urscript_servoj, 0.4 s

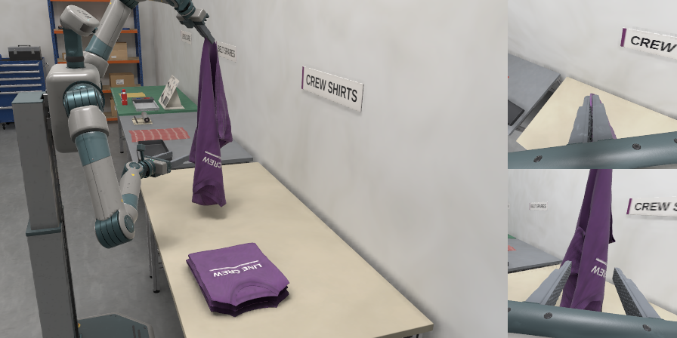R joints 8 41 -66 143 -47 -41 -115, 414 -12 1149, 77 64 0, 64 -77 0, 78. L joints 152 19 -115 101 -80 92 101, 601 157 1603, 62 40 -68, 56 -83 2, 3. Torso joints 911. Base. Camera 111 -1885 1750, 30 89 -33, 95 -32 1
servoj([0.1339, 0.7125, -1.1583, 2.4963, -0.8257, -0.7103, -2.0086]) # right
rq_move(100) # right
servoj([2.6514, 0.3364, -2.0110, 1.7595, -1.4018, 1.6029, 1.7563]) # left
rq_move(249) # left
set_torso([0.911])
set_base([0.000, 0.000, 0.0000])

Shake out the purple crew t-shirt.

servoj([2.6511, 0.3347, -2.0119, 1.7559, -1.3977, 1.6069, 1.7547]) # left
rq_move(246) # left
set_base([0.000, 0.000, 0.0004])
